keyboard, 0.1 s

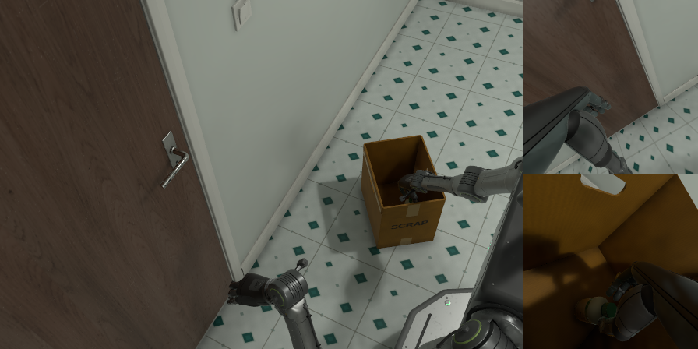R 447 2006 1342, 26 96 -6, -41 17 89, 43, tips 18 25 148, 25 86 149, 5 86 149, -15 86 145, -33 88 130. L -149 1411 630, 0 100 0, 87 0 -50, 114, tips 18 13 147, 25 -124 148, 5 -124 149, -15 -125 145, -33 -123 122. Camera 2151, -8 79 60, 99 10 0

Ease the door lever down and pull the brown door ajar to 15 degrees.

R> r6 x1
